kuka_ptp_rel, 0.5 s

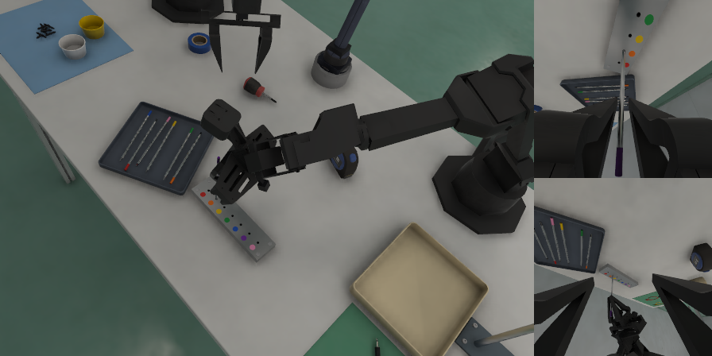R joints 63 2 106 -17 40 28, 307 -72 170, 41 40 -82, -70 71 -1, 66. L joints 36 35 68 32 52 -58, 495 43 114, 11 -60 -79, 98 18 1, 13. Camera 785 295 713, -48 -25 -84, -63 77 14

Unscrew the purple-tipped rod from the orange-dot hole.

L: PTP_REL {A1 -4.24, A2 17.46, A3 -34.33, A4 7.94, A5 34.47, A6 -22.76}
